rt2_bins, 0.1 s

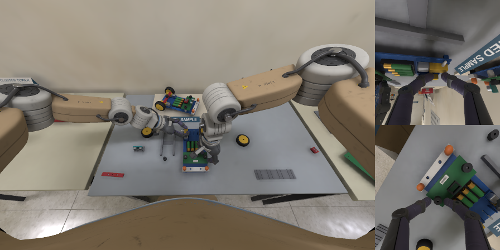R 301 -77 863, 0 0 -100, 80 60 0, 24, tips 0 -21 146, 0 20 147. L 438 8 855, 21 -69 -69, 96 29 1, 13, tips 0 15 146, 0 -15 147. Base. Head 0 54. Camera 93 1 1381, 58 0 -81, 0 -100 0

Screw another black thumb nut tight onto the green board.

0 128 128 130 128 128 156 205 128 128 128 128 128 128 128 128 128 128 128 128 225 128 128 128 128 128 128 128 128 128 128 128
